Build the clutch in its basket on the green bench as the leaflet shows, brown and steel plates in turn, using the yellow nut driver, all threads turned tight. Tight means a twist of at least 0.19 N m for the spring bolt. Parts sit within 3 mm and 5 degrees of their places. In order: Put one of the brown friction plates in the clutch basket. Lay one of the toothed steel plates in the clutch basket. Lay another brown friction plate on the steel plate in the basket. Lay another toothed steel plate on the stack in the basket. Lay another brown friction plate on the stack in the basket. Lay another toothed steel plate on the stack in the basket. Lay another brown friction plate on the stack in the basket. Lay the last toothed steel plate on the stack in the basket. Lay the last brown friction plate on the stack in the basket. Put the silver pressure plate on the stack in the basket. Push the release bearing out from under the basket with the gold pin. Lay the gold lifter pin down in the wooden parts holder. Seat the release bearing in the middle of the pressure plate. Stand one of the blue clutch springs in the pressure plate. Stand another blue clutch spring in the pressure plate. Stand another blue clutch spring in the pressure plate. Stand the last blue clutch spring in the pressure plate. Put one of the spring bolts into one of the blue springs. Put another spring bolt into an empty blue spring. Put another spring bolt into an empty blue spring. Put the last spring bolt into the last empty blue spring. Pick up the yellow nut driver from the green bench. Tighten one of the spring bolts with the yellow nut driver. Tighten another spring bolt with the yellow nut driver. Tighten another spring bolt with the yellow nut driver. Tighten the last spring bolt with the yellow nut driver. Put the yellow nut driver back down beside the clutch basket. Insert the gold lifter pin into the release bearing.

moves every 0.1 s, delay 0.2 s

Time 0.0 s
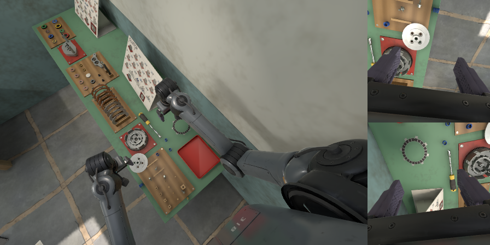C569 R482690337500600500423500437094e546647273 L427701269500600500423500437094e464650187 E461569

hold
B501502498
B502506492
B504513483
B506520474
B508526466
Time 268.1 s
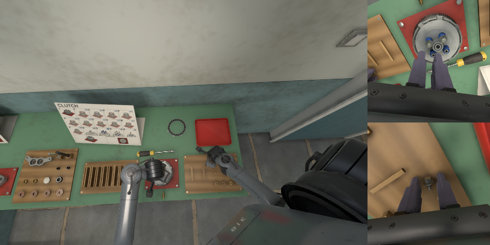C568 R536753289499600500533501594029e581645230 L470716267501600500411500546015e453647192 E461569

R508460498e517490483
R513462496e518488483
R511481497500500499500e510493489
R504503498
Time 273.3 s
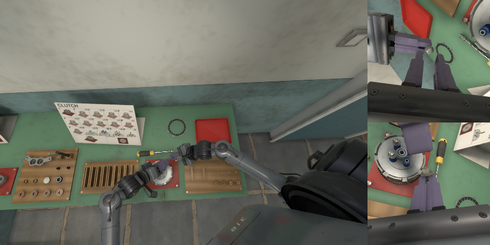C568 R483717289430572501461462584004e591645247 L476709283558560555428570499022e449648175 E461569

L507507506
L505504504
L503503502500500500500
hold
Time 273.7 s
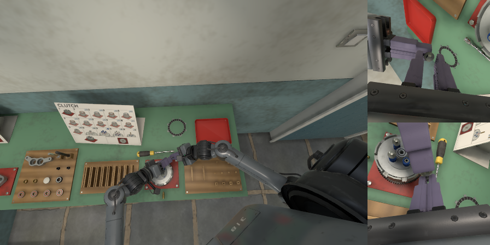C568 R483717289430572501461462584004e591645247 L480713286561558555430572501022e451648179 E461569

hold
L500500500500500500478
hold
hold
hold
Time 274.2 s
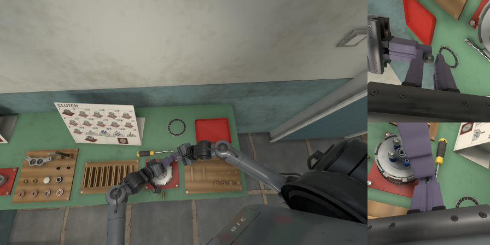C568 R483717289430572501461462584004e591645247 L480713286561558555431572501021e451648180 E461569

hold
hold
hold
hold
R500500500500500500514
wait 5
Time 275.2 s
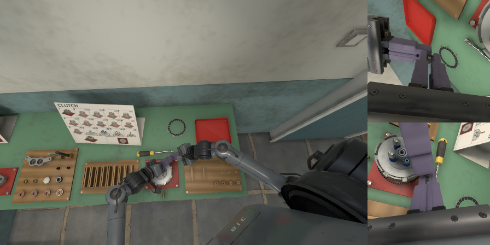C568 R483717289430572501461462584006e591645247 L480713286561558555430572501010e451648180 E461569

R503497500 L497498498
R508492500 L493493494
R517488500501498500500 L484490487499498501500
R528485499504494500500 L474488480497495505500
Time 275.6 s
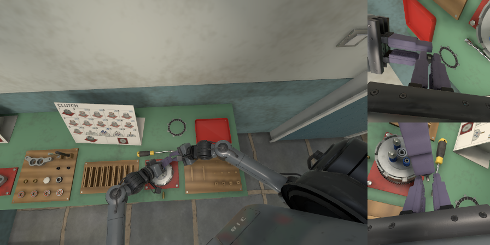C568 R484716289430572501461462584018e593645246 L479713285561558555431572501010e450648178 E461569

R540489498508488499522 L468491477492489508500
R550498497513480497500 L465499478487481511500
R554506496517474496500 L469505483485475511500
R555509496518473495500 L475507488483473509500
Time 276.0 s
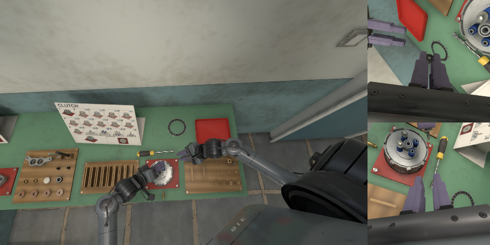C568 R498711289432573498450455574018e607638249 L467709277548568556425565486010e449647165 E461569

R554510496518473493500 L482508493483472506500
R553511498518473492500 L487509497482470504500
R552512498517473490500 L493510499482470502500
R551514498517474489500 L498510502482471500500
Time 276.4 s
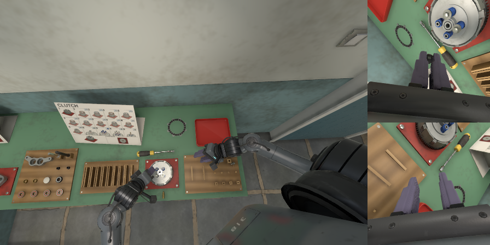C568 R522715287441580493423446533040e623627257 L457712272517585549434547442010e458648161 E461569

R550515498516474487500 L502511503481471499500
R550516498514474485500 L506512505481472498500
R549516499513474484500e511482520 L508512507481473497500
R548517499511474482500 L509512508481474497500
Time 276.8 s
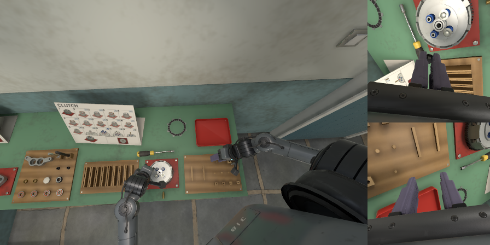C568 R544721286459591493410459486040e632617264 L457716272501596527468526409010e465650171 E461569

R546518499509475481500 L509515506485479497500
R543519499507477480500 L506519504491487498500
R533520499505482483500 L503520501495494499500
R518521499502491491500 L501515501
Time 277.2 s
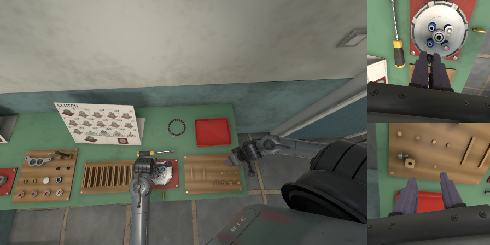C568 R565729286487599498416488447040e633613271 L460723275500600503502503400010e467649186 E461569

R505516500500497497500 L500509500
R501508499
hold
hold
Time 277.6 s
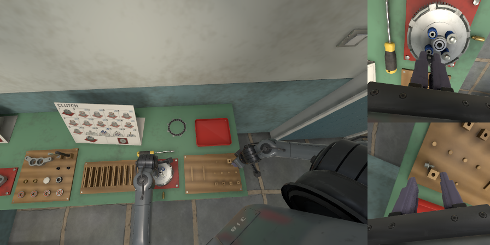C568 R572737286500600500423499436040e631616271 L461729275500600500505500400010e467649188 E461569

hold
L500501500
L500502500
L500503501
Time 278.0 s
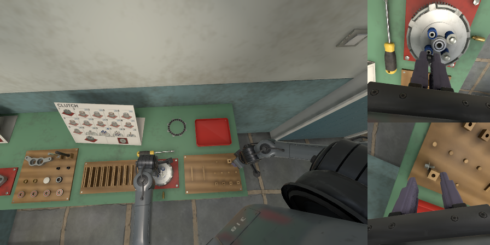C568 R572737286500600500423499436040e631616271 L461729275500600500505500400010e467649188 E461569

L500503501
L500504500
L500505500
L500505500
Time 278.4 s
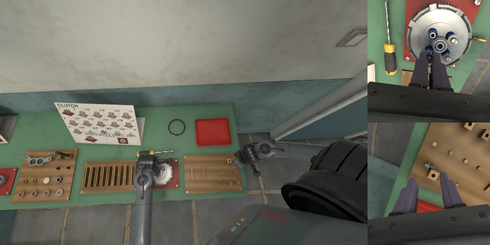C568 R572737286500600500423499436040e631616271 L461730275500600500505500400010e467649189 E461569

L500505500
L500505500
L500505500
L500504500
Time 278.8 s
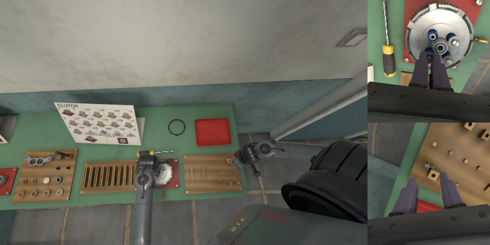C568 R572737286500600500423499436040e631616271 L461732275500600500505500400010e467649190 E461569

L500500500
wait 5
L500500500500501500500
L500500500500509500500
L500500500500519500500
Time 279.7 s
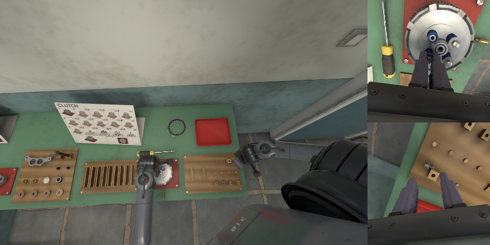C568 R572737286500600500423499436040e631616271 L461733275500600500505500400010e467649190 E461569

L500500500500532501500
L500500500500542501500
L500500500500546500500
L500500501499547500500
